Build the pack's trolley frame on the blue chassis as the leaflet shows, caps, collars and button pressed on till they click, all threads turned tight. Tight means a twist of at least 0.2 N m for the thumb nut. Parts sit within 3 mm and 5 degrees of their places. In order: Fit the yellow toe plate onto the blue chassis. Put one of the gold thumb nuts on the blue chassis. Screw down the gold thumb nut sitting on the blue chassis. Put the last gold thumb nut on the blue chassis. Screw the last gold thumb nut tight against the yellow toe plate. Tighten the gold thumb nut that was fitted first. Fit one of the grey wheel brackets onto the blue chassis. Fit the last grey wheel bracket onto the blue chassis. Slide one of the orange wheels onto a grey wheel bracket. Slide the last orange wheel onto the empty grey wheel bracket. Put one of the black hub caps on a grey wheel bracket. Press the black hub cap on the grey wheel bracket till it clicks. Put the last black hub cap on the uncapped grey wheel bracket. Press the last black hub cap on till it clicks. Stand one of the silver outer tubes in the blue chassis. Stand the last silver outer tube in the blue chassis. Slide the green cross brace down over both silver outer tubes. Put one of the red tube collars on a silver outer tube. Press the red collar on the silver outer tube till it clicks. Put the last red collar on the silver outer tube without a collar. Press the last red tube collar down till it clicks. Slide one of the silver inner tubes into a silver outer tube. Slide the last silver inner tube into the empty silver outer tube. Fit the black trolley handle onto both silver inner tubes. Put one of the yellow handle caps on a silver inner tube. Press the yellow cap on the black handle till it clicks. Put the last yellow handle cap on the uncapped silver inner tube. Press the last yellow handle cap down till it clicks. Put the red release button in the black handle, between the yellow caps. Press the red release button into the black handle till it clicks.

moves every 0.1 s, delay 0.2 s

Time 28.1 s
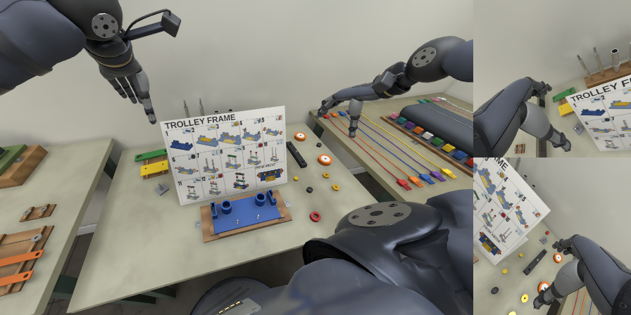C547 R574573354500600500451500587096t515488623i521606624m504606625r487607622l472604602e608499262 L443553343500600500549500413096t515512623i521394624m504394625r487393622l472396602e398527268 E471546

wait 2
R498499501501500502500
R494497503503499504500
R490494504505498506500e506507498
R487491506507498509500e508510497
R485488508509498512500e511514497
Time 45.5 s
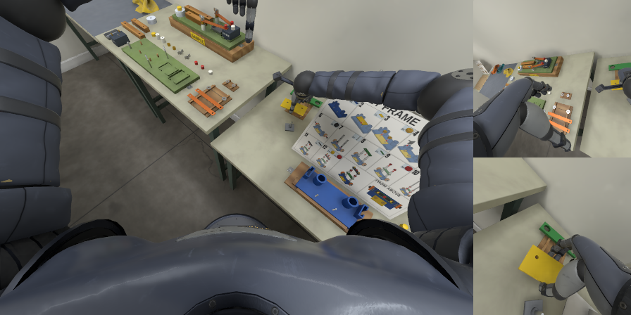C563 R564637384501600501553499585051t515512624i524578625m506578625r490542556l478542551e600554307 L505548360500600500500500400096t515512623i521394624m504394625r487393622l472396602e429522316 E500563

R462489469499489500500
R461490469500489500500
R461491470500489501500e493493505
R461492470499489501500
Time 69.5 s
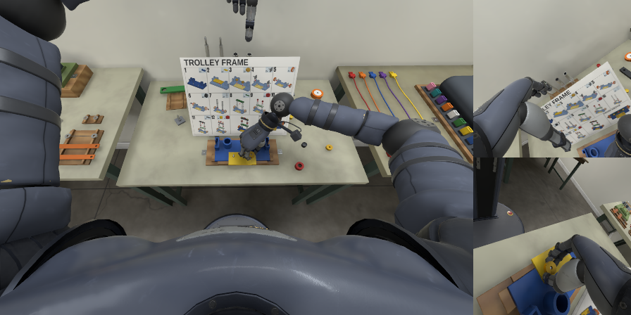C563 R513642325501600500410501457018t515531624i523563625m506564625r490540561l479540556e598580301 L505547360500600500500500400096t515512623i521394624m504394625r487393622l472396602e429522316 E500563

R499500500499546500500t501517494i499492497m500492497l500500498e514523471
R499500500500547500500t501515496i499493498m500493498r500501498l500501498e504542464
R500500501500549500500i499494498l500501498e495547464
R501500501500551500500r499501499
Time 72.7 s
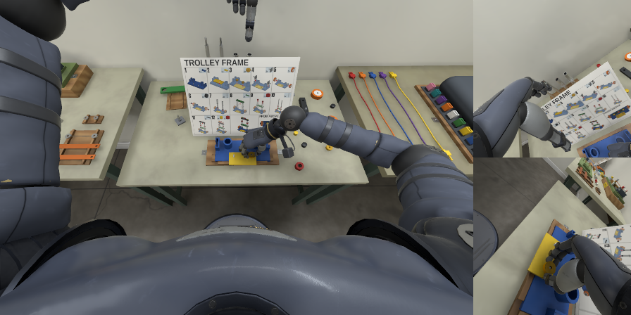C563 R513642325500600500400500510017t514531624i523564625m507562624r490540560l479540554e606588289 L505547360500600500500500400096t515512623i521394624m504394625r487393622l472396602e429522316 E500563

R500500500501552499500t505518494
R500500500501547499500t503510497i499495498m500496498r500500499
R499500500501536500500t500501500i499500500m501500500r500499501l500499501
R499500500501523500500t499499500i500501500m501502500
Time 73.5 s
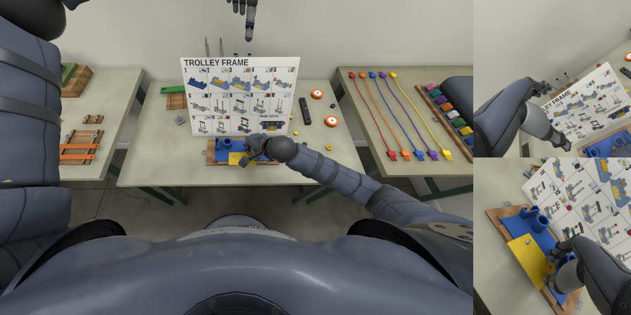C563 R513642325499600500459500591023t513528624i524566625m506565624r490540558l478540553e597610272 L505547360500600500500500400096t515512623i521394624m504394625r487393622l472396602e429522316 E500563

R500500500500495500500t500498500i500501500m500502500r500500502l501500502
R500500500500486500500t501498500l500500503
R500500500500474500500m500501500
R500500500500460500500r500500502
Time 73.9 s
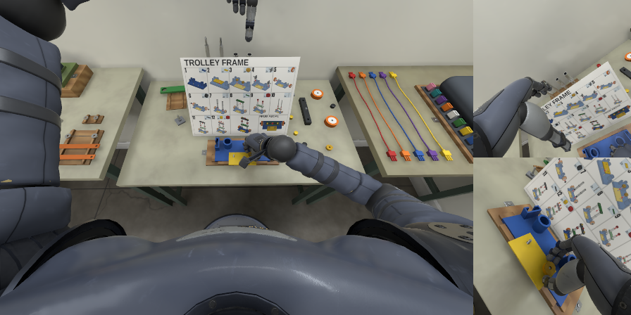C563 R513642325500600500453500588028t514525624i524569625m507568625r491540560l479539554e598610272 L505547360500600500500500400096t515512623i521394624m504394625r487393622l472396602e429522316 E500563

R501500501500452500500l500500502
R501499501500451501500r500500502
R500499500499452501500m500501500r500500502
R500499500499451501500l501500502
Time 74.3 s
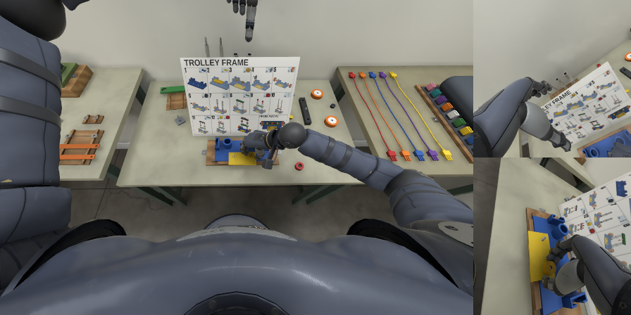C563 R513642325501600500411501546030t515524624i524569625m507569625r491540562l478539557e606600278 L505547360500600500500500400096t515512623i521394624m504394625r487393622l472396602e429522316 E500563

R500499501500450501500r500500502
R499499501500449500500r500500502
R499500500500448500500t500504500i500496500m500496500l500500501
R499500500499447500500
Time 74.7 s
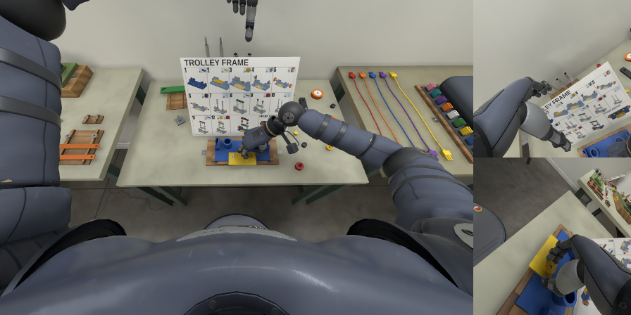C563 R513642325500600501401500484030t515524624i524570625m507570625r491540564l479539559e603591289 L505547360500600500500500400096t515512623i521394624m504394625r487393622l472396602e429522316 E500563

R499500499499450500500
R500499500500461500500t500503500i500496500m500496500
R500499500500476500500t500499500i499500500m500501500
R500500500500497500500t501507498i499498499m500498499r499500499l500500499
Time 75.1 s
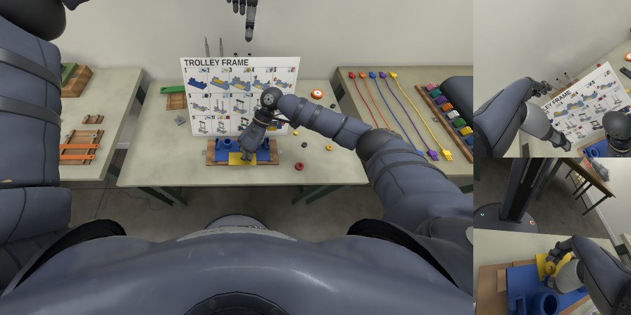C563 R513642325500600500446500416023t515528624i524566625m507566625r491540565l479539559e588589302 L505547360500600500500500400096t515512623i521394624m504394625r487393622l472396602e430522315 E500563

R500500500500518500500t501516495i499493498m499494498r499500497l500500497e514500493
R501501499500536499500t502524492i499489497m499490496l501500497
R501500499500547499500r500500497
R500500499501552500500t504522492i498488496m500490496r500500497l501501498
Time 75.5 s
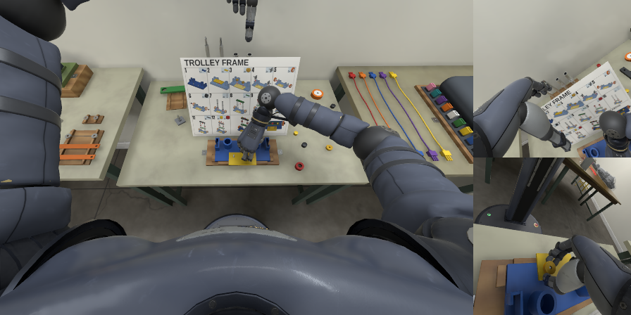C563 R513642325500600500441500419020t515530623i524565625m506565624r490540564l478539558e587589303 L505547360500600500500500400096t515512623i521394624m504394625r487393622l472396602e429522315 E500563

R500500500501552500500l501500498
R500500500500551501500r500500497l500500498
R499500499500550501500r500501497l500500498e519515468
R499500499500550500500e506529463
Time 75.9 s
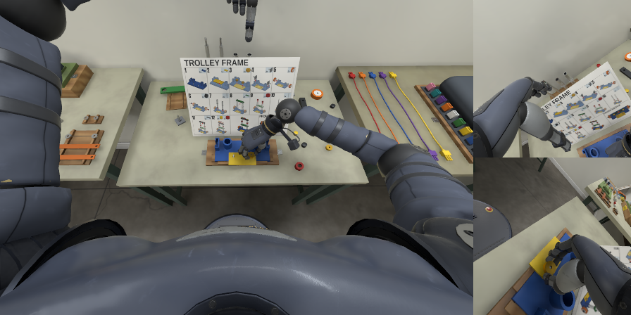C563 R513642325501600500402501482018t515531623i524564625m506564624r490540561l479540555e601591292 L505547360500600500500500400096t515512623i521394624m504394625r487393622l472396602e429522316 E500563

R500500500500550500500i498489497r500501498l500501498
R500500500500551500500e488532472
R499500500501551499500t503518494i499491497m499492497r500501499
R499500500500543499500t501507498i500496499m500497499
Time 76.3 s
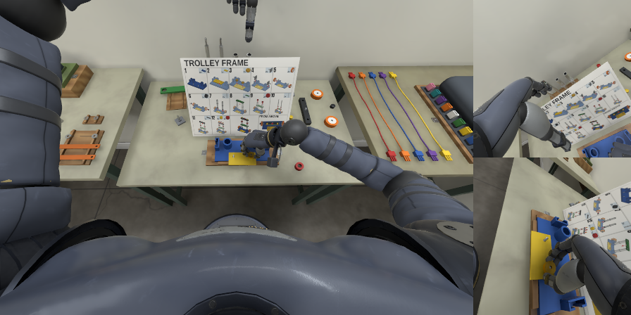C563 R513642325500600500416500554018t515531623i524564625m506564624r490541558l478541553e605600278 L505547360500600500500500400096t515512623i521394624m504394625r487393622l472396602e429522316 E500563

R500500501500529500500t500499500i500501500m500501500r500500501l500499501
R500500501500507499500t500498500i500502500m500502500
R500500500500487499500t500498500i500504500m500503500
R500501500500468499500t500498500i500503500m500503500
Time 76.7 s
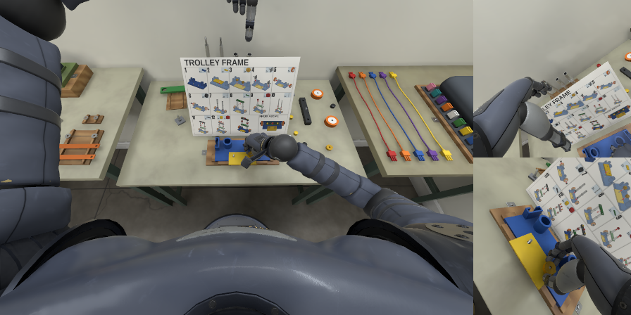C563 R513642325499600500454500589022t514528624i524565625m506565624r490541558l478540553e597612270 L505547360500600500500500400096t515512623i521394624m504394625r487393622l472396602e430522316 E500563

R500500500500454500500i500501500m500501500
R500500500500449500500t500498500i500501500m500501500r500500502l501500502
R501500501500450501500t500498500m500501500r500499504l501499504
R500499501499449501500m500502501r500499504
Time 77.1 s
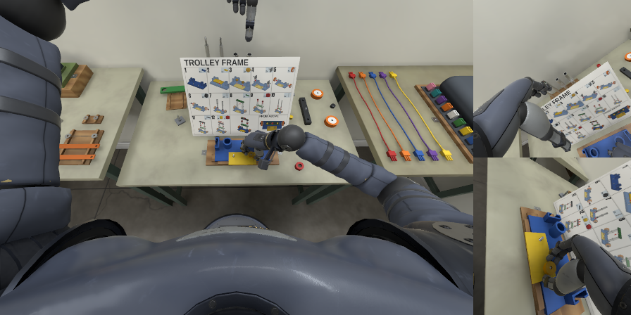C563 R513642325501600500416501554026t514526624i524568625m506567624r490541558l478540553e603604275 L505547360500600500500500400096t515512623i521394624m504394625r487393622l472396602e429522316 E500563

R500499500499448500500i500501501r500500504l500500504
R499499500499447500500t501499501r500501503l500500502
R499500500499447501500t501501500i500498500m500498500r500500503l500500502
R499499499499447501500t500504500i500494499m500495500
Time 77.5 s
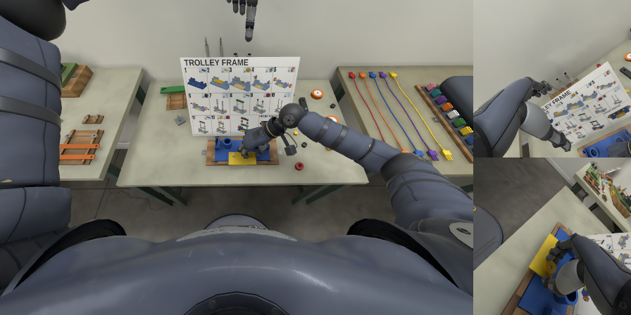C563 R513642325501600501402501481030t514525624i524569626m506569625r490540563l479539558e603594287 L505547360500600500500500400096t515512623i521394624m504394625r487393622l472396602e429522316 E500563

R499499499500448500500t500505500
R499499500500457500500i500496500m500496500
R500500500500470500500t500503500i500501500m500501500
R501500500500491499500t500505499i499498500m500497499
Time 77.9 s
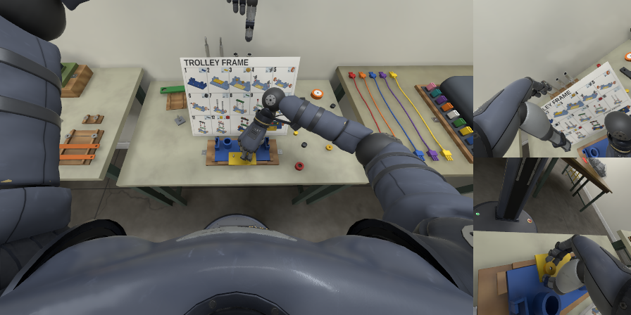C563 R513642325499600501443500418022t515528624i524565625m506565625r490540566l478539559e589591300 L505547360500600500500500400096t515512623i521394624m504394625r487393622l472396602e429522315 E500563

R501500500500512499500t501515495i498493498m500493497r500500498l501501498
R500500499500531500500t502520494i498490497m500489496r500500497
R500500500500545500500t502517494i499492497l501501497
R500500500500551500500t502515496i499492498r500500497
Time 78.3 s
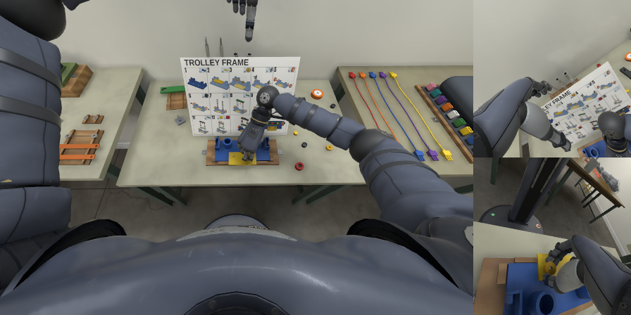C563 R513642325500600500450500413020t515530624i524564625m506565625r490540565l479539559e585591302 L505547360500600500500500400096t515512623i521394624m504394625r487393622l472396602e430522315 E500563

R500500500500552500500t501516495r500500497l500500498
R500500500500552500500t502519494i499491498m499488496l500500498
R501500500500551500500t502520493i499490497r500500497l500500498
R500500500500550500500t501517494i499492497m499489496l500501498e514513470
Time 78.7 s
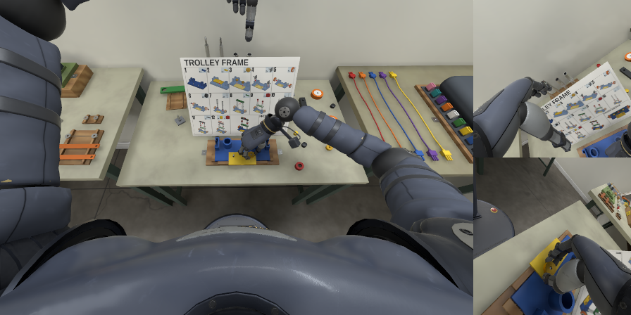C563 R513642325501600500403501477018t515531624i524563625m507565625r490540561l479540555e599594291 L505547360500600500500500400096t515512623i521394624m504394625r487393622l472396602e429522316 E500563

R500500500500550500500i498492497r500501497l500501498e502524469
R500500500501551500500t501516495i498493498m500490496l500501498
R500500500501551500500t501515495i498494498m500491496
R500500501500545500500t501507498i500497499m500496498
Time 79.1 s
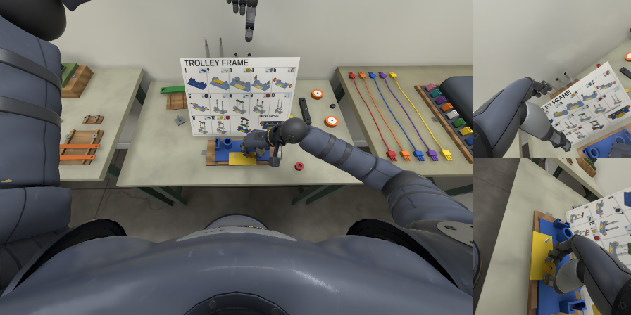C563 R513642325500600500413500549018t515530624i524562625m506564625r491541558l479541553e605600278 L505547360500600500500500400096t515512623i521394624m504394625r487393622l472396602e429522316 E500563

R500500501500534500500t500499500i501500500m499500500r500499501l500500501
R500500501500514499500t500499500i501501500m500501500
R500500500500492499500t500498500i500503500m500503500
R500500500500473499500t500497500i500504500m500504500
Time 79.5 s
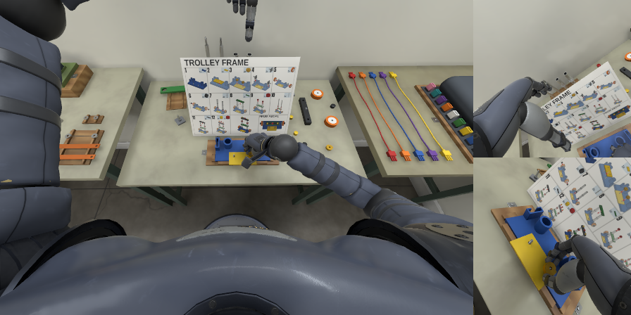C563 R513642325499600500454499589021t515528624i525563625m506565625r491540558l478541552e597612269 L505547360500600500500500400096t515512623i521394624m504394625r487393622l472396602e429522316 E500563

R500501500500458500500i500504500
R501500500500450500500t500498500
R501499500500447500500m500501500r500500502l500500501e511471526
R500499501499447501500i499502500r500500503
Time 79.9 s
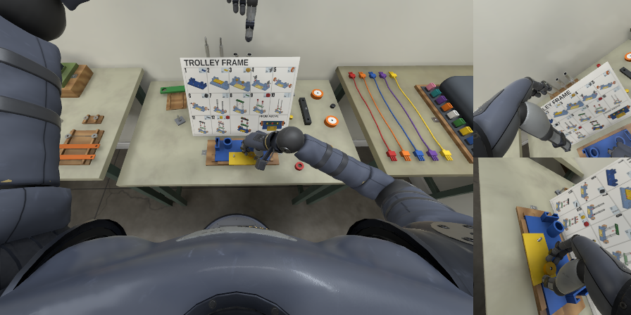C563 R513642325501600500419500559028t515525624i525567625m506569625r491540558l478541553e602606274 L505547360500600500500500400096t515512623i521394624m504394625r487393622l472396602e429522316 E500563

R499500501499447501500t500499500r500499503l501498503
R499499500499447501500r500500502l501498504
R499499500499447501500m500499500r499501505l501498505
R499499500500447500500t500504501i500496501m500495500
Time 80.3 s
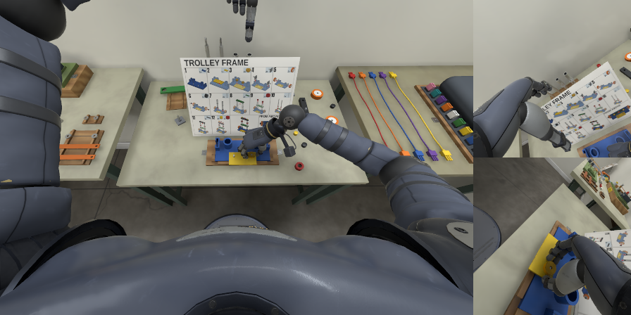C563 R513643325501600501401501485030t515525624i524569625m506569625r491539561l479540555e603596286 L505547360500600500500500400096t515512623i521394624m504394625r487393622l472396602e429522316 E500563

R499500500500447500500l500500502
R500499500499455500500i500495500m500495500
R500499500499467500500t500502499i500498499m500499499
R500500500500481500500t501508498i499496499m500498499r500500499l500500499
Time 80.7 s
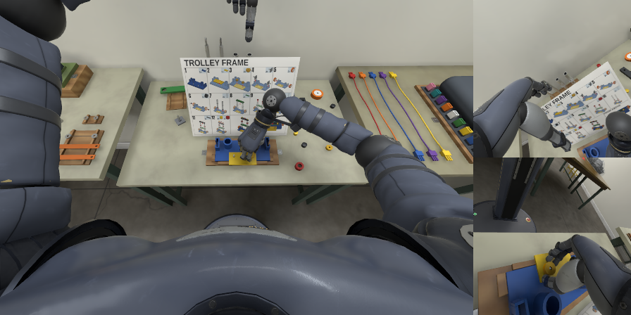C563 R513642325500600500441500420024t515527625i524566626m506565625r490540566l479539559e589592299 L505547360500600500500500400096t515512623i521394624m504394625r487393622l472396602e429522316 E500563

Rt501515495i499493498m500494497r500500497l500500497
Rt502522492i498489496m500491496l501500497
Rt502523492i498488496m500490496r500500497
Rt502523492i498487496m500489496r500500497l501501497
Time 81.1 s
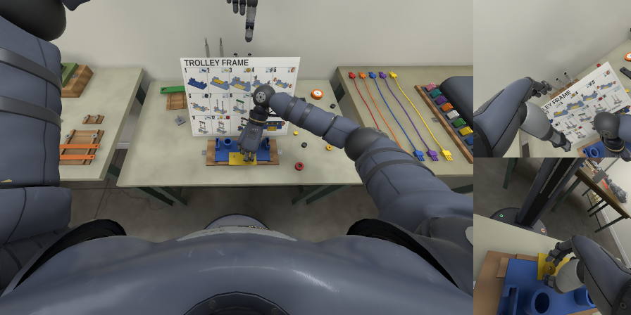C563 R513642325499600500461500408020t515529624i524565625m506564625r490540565l479539558e582591304 L505547360500600500500500400096t515512623i521394624m504394625r487393622l472396602e429522316 E500563

R500499499500505500500
R500499499500515500500r500500497
R500500500500529500500t502522492i498489496m500490496r500501497l500500498
R500500500500542500500t503520493i498490497m500491497l500500498
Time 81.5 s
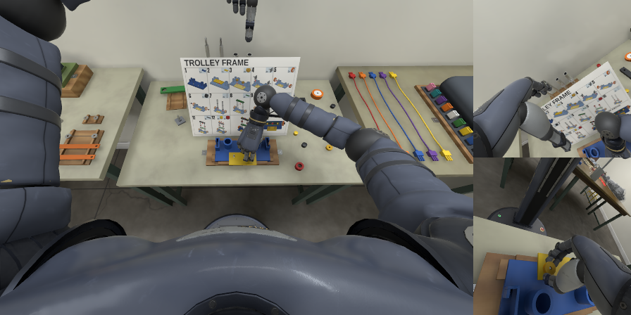C563 R513642325500600500459500409018t515530624i524564625m506562624r490540561l479540555e583591303 L505547360500600500500500400096t515512623i521394624m504394625r487393622l472396602e429522315 E500563

R501499500501550500500t503518494i499490497m500492497r500501497l500500498
R501500500500552500500i499491497l500501498
R500500500500552500500t503516495m499492497r500501498
R500500500500551500500m499493497
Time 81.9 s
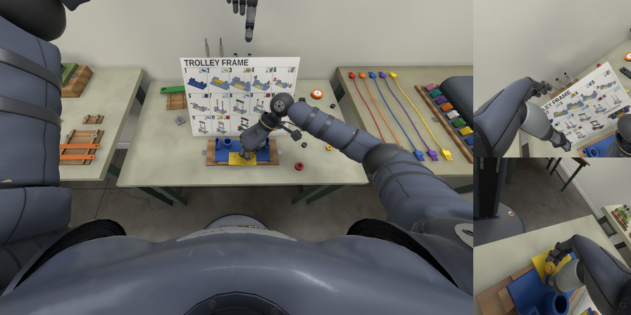C563 R513642325500600500416500446018t514530624i524564625m506563625r490541558l479540553e594594294 L505547360500600500500500400096t515512623i521394624m504394625r487393622l472396602e429522316 E500563

R500500499500550500500t503515496i498492498r500502499l500501499
R500500499500550500500
R500500499500550500500t503516495
R499500500500552500500
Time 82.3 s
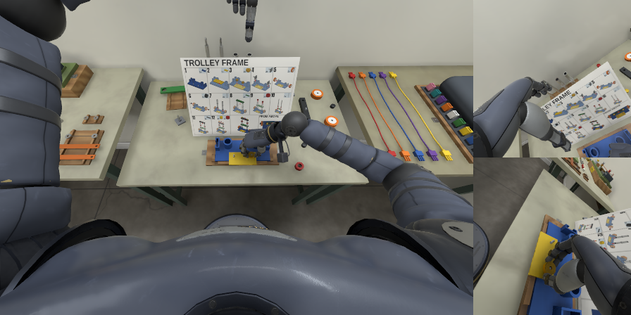C563 R513642325500600500404500529018t515530624i524564625m506563625r490543556l478541551e605598282 L505547360500600500500500400096t515512623i521394624m504394625r487393622l472396602e429522316 E500563

R499500500500547500500t501509498i499495499m500496499
R500500500500536499500t500501500i500499500m500499500
R500500500500519499500t500499500i500501500m500501500
R500500500500497499500t500498500i500503500m500503500
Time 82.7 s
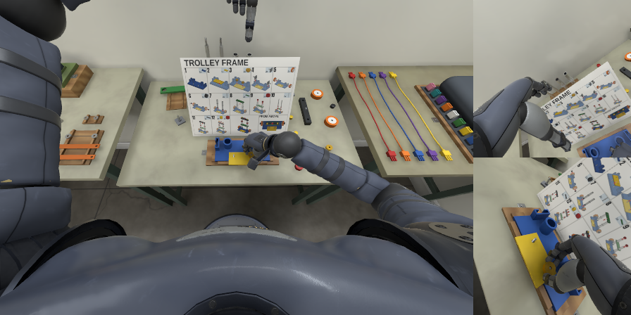C563 R513642325499600500440500580019t515530624i524564625m506563625r490543556l478542550e600608272 L505547360500600500500500400096t515512623i521394624m504394625r487393622l472396602e429522316 E500563

R500500500500476499500t500497500i500504500m500504500
R500501500500460499500t500497500i500504500m500504500
R500501500500452500500t500497500r500499501l500499501
R500500500499449501500m500502500r500498504l501498503
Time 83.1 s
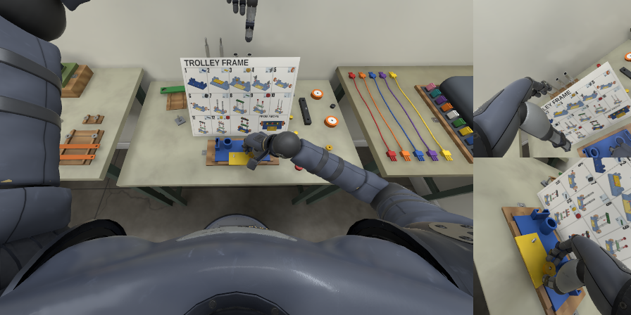C563 R513642325501600500434500575026t514527624i524568626m506566625r490543556l478542550e600608272 L505547360500600500500500400096t515512623i521394624m504394625r487393622l472396602e429522316 E500563

R501499501499449501500l501498505
R500499501500450501500t501499500m501501500r500498506l500499503
R499499500500450501500r500500504l500499506
R499499500499449500500r500500503
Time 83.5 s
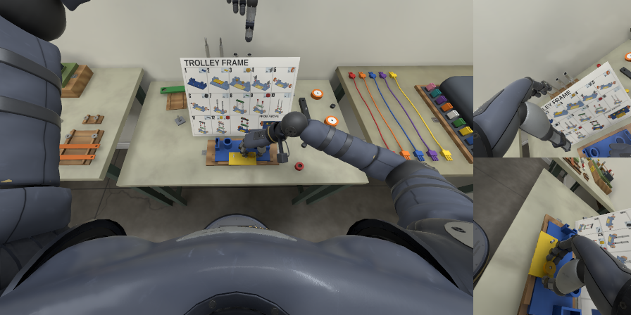C563 R514642325501600501401501511030t514524624i524570626m506569625r490541559l479540554e606596283 L505547360500600500500500400096t515512623i521394624m504394625r487393622l472396602e429522316 E500563

R500499500499447500500t500505500i500494500m500495500r500500504
R500500500500447500500
R499500500500451500500t500505500i500494500
R499499500500462500500t500501500i499499500m500500499
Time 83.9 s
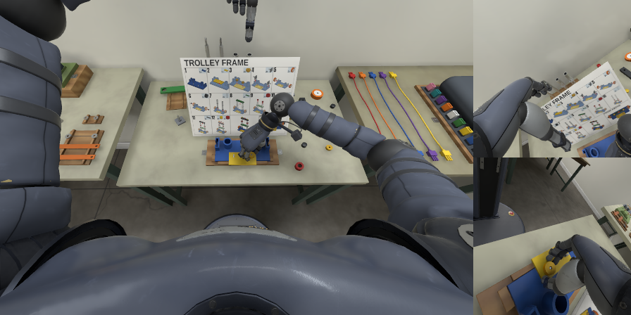C563 R513642325500600500422500438026t515526624i524567626m506567625r490541564l478539559e596592295 L505547360500600500500500400096t515512623i521394624m504394625r487393622l472396602e429522316 E500563

R500499500500478500500t500509498i499496499m500497499r500500499l501500499
R501500500500500499500t501519494i498491497m500493497r500500497l501500497
R501500500500520499500t502520493i499490496m499492497
R500500499500537500500t502517495i499490497r500500497
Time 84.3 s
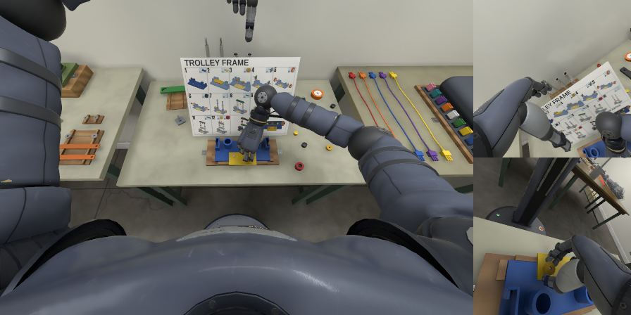C563 R513642325499600500457500410021t515529624i524564626m506564624r490540565l479539559e584590304 L505547360500600500500500400096t515512623i521394624m504394625r487393622l472396602e430522315 E500563

R500500499500548500500i499490497m499492498r500500497l501501497
R500500499500552500500t503519494i498488497m500491497
R501500500500552500500t504521493i498487496m500490497r499500497
R501500500500551500500r499500497l500500498
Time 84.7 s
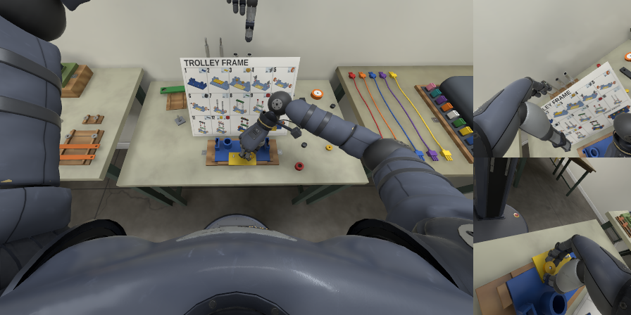C563 R513642325501600500415501448018t514530624i524564625m506563624r491540561l479539555e593592296 L505547360500600500500500400096t515512623i521394624m504394625r487393622l472396602e429522316 E500563

R500500500501550500500t504519494i498489496m500492497l500500498
R500500499501550500500t503517495i498490497m500493498r500501497e509520468
R500500499501550500500t503515496i498492498m500495498l500501499
R499500500500551500500t503514496l500501499
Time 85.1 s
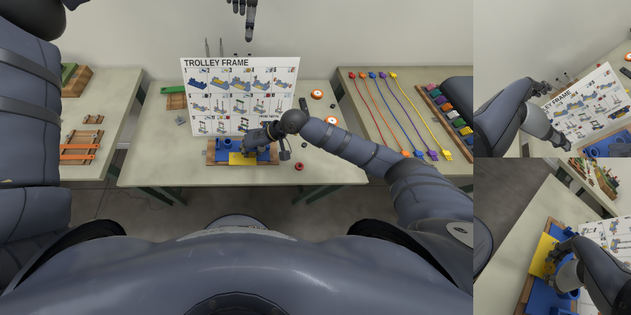C563 R513642325501600500402501521018t514530624i524563625m506562624r490540558l479540553e605595284 L505547360500600500500500400096t515512623i521394624m504394625r487393622l472396602e429522316 E500563

R499500500500550500500t502510497i499494498m500496498
R499500500501541500500t500504499i500498499m500499499
R500500500501527500500t499500500i500501500m500501500r500500501l500499501
R500500500500506500500t500499500i500502500m500502500
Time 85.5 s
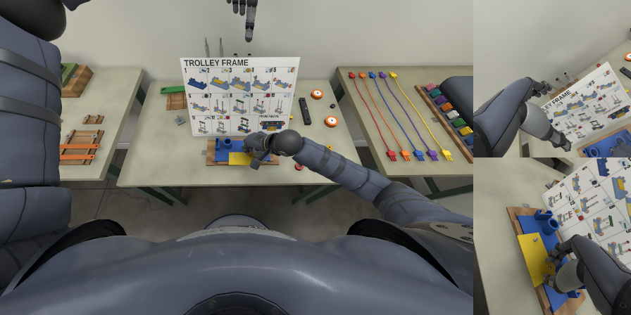C563 R513642325500600500441500581019t514529624i524563626m506563624r490541557l479541551e601607273 L505547360500600500500500400096t515512623i521394624m504394625r487393622l472396602e429522316 E500563

R500500500500485499500t501497500i500504500m500503500
R500501500500466499500t501496500i500504500m500504500
R500501500500453500500i500504500m500504501r500499503l500500502
R500500501499449500500m500503501r500498503l500500503e516470524
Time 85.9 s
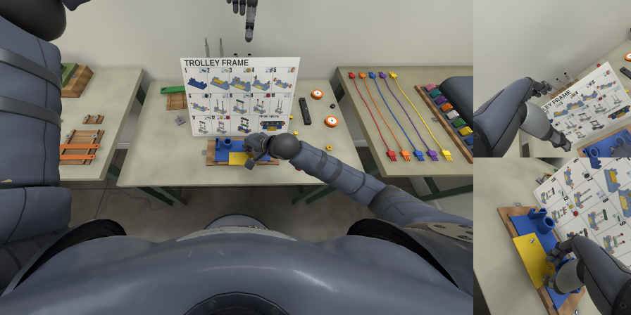C563 R513642325500600500445500584023t514527624i524566625m506565625r490541558l478540552e599610271 L505547360500600500500500400096t515512623i521394624m504394625r487393622l472396602e429522316 E500563

R500499501499450500500r500499505
R500499500500449501500m500501500r500500504l501498503
R500499500500448501500t501500500m500501500l501498503
R500499500499447501500r500501503l501499503
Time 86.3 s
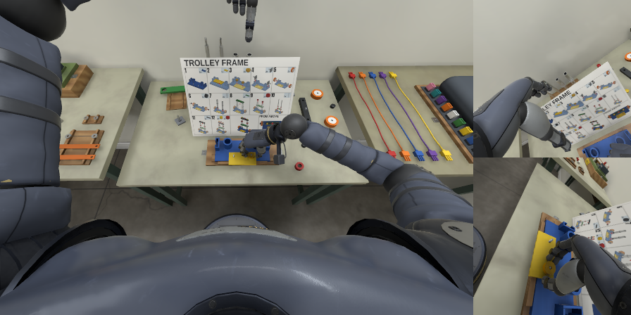C563 R513643325501600500402501518030t514524624i524570625m506569625r490539562l478540555e605598281 L505547360500600500500500400096t515512623i521394624m504394625r487393622l472396602e429522316 E500563

R499499500499447500500t501504500i500496500m500496500l500501503
R499500500499447500500t500505500i500495500m500495500r500500502
R499500499499448500500i500494500m500495500
R499499500500458500500t499500500i500499500m500499500
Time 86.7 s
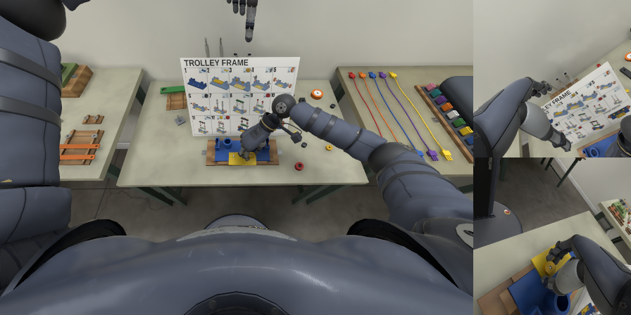C563 R513642325500600501418501443027t515526624i524568626m506568625r490540565l479539559e596593294 L505547360500600500500500400096t515512623i521394624m504394625r487393622l472396602e429522316 E500563

R500499500500472500500t500505499i499497499m500498499r500500499l500500499
R501500500500494500500t501514496i499494498m500494497r500500497l501500497
R500500500500514500500t501512497m500495498
R500500499500532500500t501511497m500494498r500500497
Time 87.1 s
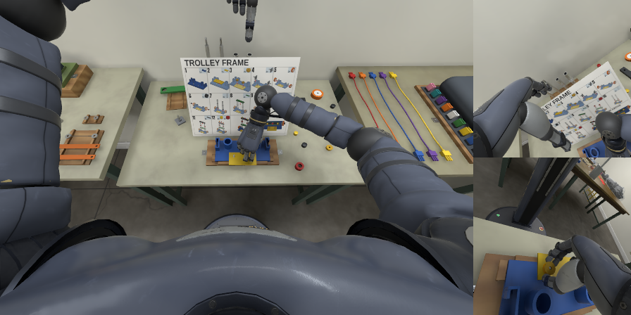C563 R513642325499600500458500409022t515528624i524565625m506565625r490540566l479539559e584590303 L505547360500600500500500400096t515512623i521394624m504394625r487393622l472396602e430522316 E500563

R500500500500546500500t502513496i499494498m500493497r500500497l501500497
R500500500500552500500t502515495i499493498
R500500500500552500500t502517494i498492497m499491496r500500497
R500500500500551500500t502519493i498491497m499490496r500500497l500500498
